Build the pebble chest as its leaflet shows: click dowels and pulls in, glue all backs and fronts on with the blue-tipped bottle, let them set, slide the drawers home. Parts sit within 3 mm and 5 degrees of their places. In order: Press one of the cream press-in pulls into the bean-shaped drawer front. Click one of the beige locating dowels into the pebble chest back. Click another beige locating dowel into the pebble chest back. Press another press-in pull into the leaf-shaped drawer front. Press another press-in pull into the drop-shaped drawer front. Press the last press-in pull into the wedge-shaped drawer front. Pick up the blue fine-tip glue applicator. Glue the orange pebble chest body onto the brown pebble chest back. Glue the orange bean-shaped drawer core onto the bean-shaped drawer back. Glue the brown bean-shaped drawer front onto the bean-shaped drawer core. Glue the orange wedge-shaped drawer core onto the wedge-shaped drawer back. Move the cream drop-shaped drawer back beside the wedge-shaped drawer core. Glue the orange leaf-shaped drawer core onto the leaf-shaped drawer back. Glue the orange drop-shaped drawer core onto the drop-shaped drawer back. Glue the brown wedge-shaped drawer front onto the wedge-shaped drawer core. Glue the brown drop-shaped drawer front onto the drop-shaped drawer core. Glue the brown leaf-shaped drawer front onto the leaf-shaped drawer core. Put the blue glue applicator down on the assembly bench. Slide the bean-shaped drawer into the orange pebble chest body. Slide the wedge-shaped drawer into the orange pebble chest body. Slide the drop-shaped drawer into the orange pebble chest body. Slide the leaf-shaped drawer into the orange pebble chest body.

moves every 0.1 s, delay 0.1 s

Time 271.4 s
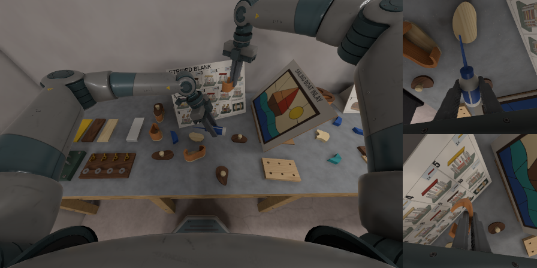C553 R536596399500600500579500438006e588524331 L515628349552584486523501597037e400561337 E500552

L520502492492499461500
L514508495494499469500
L508512497496499481500
L504514498498499490500
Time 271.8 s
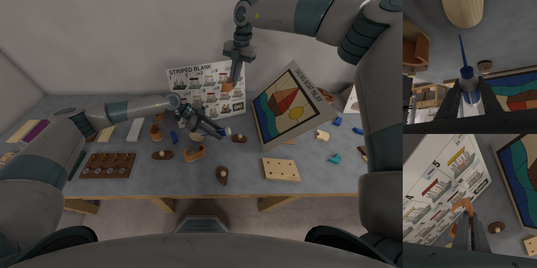C553 R536596399500600500579500438006e588524331 L521629347581555480524501597037e389587327 E500552

L504511500
L505508502
L506504506
L507501510
